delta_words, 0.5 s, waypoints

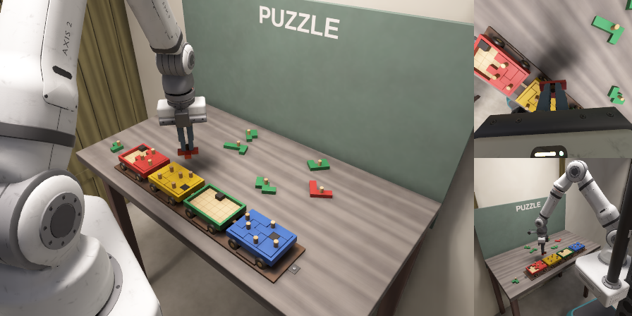R -143 496 754, 0 100 0, 99 0 11, 8. Base. Camera 589, -2 58 81, 100 3 0

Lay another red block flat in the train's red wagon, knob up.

R left 126 up 2 away 42 ccw 38 close 8 B500500500
